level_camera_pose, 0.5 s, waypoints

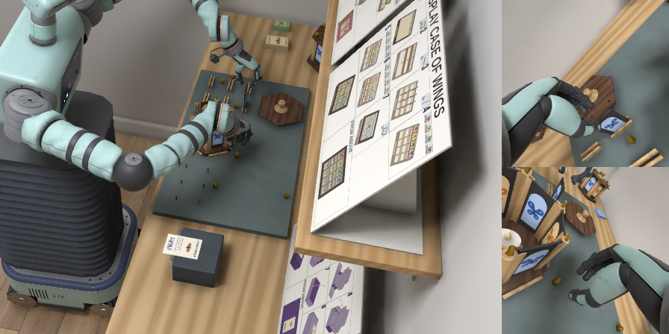R 72 1280 1183, 0 100 0, 77 0 64, 24, tips 12 21 105, 20 58 106, 6 58 105. L 97 1248 1416, 0 100 0, -99 0 15, 20, tips 13 -23 105, 20 -55 105, 6 -56 105. Base. Camera 2199, 7 76 65, 100 -9 0
R518820546500600500577500564024t500500500i500500500m500500500 L524812604500600500401500515020t500500500i500500500m500500500 B500500500

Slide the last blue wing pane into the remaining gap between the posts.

Rt500501500i500501500 L525819604501600501401500516000t500489500i500509500m500512500
